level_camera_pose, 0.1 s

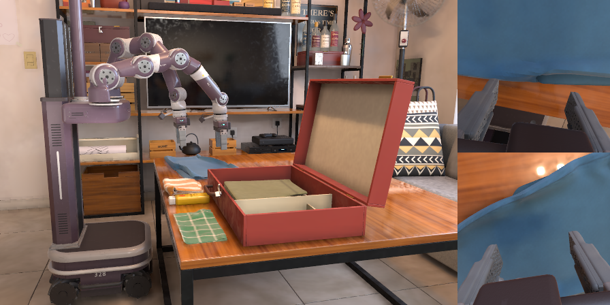R -35 305 1834, 3 100 1, 28 0 -96, 80. L -223 284 1813, 5 100 2, 28 1 -96, 80. Base. Camera 423, 0 18 98, 100 0 0
R491576708503600501528500404080 L444571703505600502528501404080 B500500500

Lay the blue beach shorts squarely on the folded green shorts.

R491585713504600501528500404080 L448584703506600502528500404080
